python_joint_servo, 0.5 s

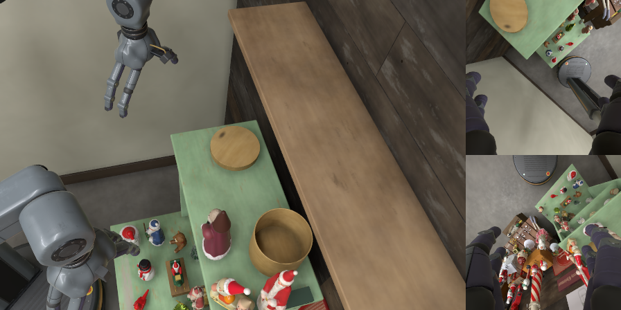R joints 129 7 -100 74 128 -97 -25, 607 91 1435, 0 0 -100, 0 100 0, 151, tips 22 -87 176, 22 87 176, -22 87 176, -22 -87 176. L joints 36 134 -29 98 -54 98 -104, 370 557 1428, 0 0 -100, 0 -100 0, 151, tips 22 111 160, 22 -113 160, -22 -113 160, -22 114 160. Torso joints 798. Camera 885 4 2235, -21 51 -84, 87 49 8
right.servo_j([2.254, 0.131, -1.744, 1.284, 2.240, -1.698, -0.435])
right.gripper.move(0.151)
right.move_thumb(0.022, -0.087, 0.176)
right.move_index(0.022, 0.087, 0.176)
right.move_middle(-0.022, 0.087, 0.176)
right.move_ring(-0.022, -0.087, 0.176)
left.servo_j([0.633, 2.336, -0.514, 1.715, -0.939, 1.713, -1.809])
left.gripper.move(0.151)
left.move_thumb(0.022, 0.111, 0.160)
left.move_index(0.022, -0.113, 0.160)
left.move_middle(-0.022, -0.113, 0.160)
left.move_ring(-0.022, 0.114, 0.160)
torso.move(0.798)

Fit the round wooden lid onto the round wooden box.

right.servo_j([2.255, 0.133, -1.744, 1.288, 2.240, -1.698, -0.434])
left.servo_j([0.634, 2.234, -0.623, 1.704, -1.036, 1.482, -1.746])
left.move_thumb(0.022, 0.107, 0.162)
left.move_index(0.022, -0.108, 0.162)
left.move_middle(-0.022, -0.108, 0.162)
left.move_ring(-0.022, 0.108, 0.162)
